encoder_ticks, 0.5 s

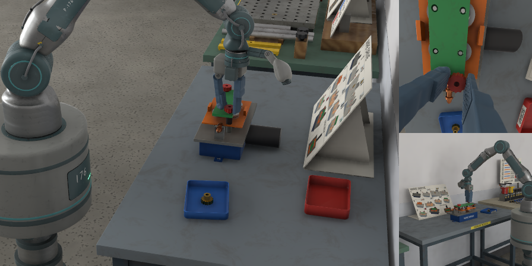R joints -21 31 100 -1 49 122, 548 200 147, 0 -1 -100, 98 -17 0, 27. Torso joints 208. Base. Camera 866 -1450 941, -22 86 -46, 97 25 2
1806,2399,3188,2042,2603,3433,27,208,0,0,2048

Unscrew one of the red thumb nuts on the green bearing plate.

1792,2397,3190,2045,2600,2657,0,208,0,0,2048
